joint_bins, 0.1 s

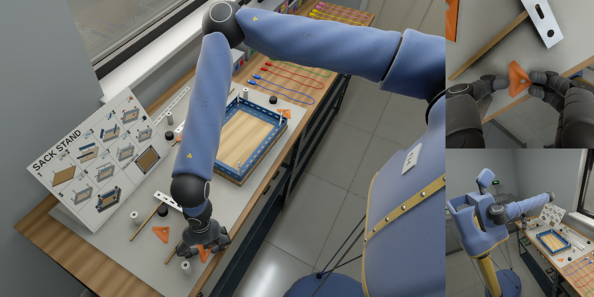R joints 93 7 -118 109 -63 -6 -30, 579 102 8, 0 0 -100, -77 -63 0, 32, tips 0 -29 158, 15 25 160, -15 27 160. Torso joints 799. Base. Camera 369 443 987, 24 -59 -77, -94 -35 -2

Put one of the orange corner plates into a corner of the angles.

129 128 129 129 127 129 129 29 128 128 128 128 128 128 128 128 128 128 128 128 128
